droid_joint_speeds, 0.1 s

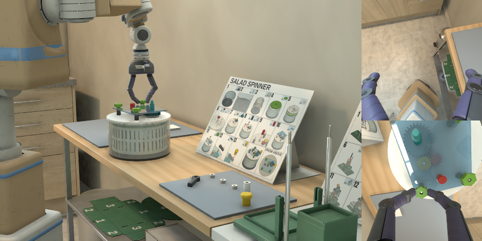R joints 94 10 -113 48 -74 17 2, 506 -227 181, 1 0 -100, -63 78 0, 19, tips 0 -19 145, 0 17 146. L joints 116 17 -125 117 -75 -8 -44, 419 273 250, 34 30 -89, 67 -74 0, 126, tips 0 95 133, 0 -94 134. Torso joints 628. Base. Camera -1196 -1069 500, 91 37 -21, 37 -93 -1

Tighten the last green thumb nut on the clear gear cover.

[-0.05, 0.01, 0.29, -0.10, -0.21, -0.21, 1.93, 0.96, 0.000, 0.000, 0.000, 0.000, 0.000, 0.000, 0.04, 0.01, 0.02, 0.02, -0.01, 0.04, 0.00, 0.00, 0.000, 0.000, 0.000, 0.000, 0.000, 0.000, -0.015, 0.000, 0.000, 0.00]
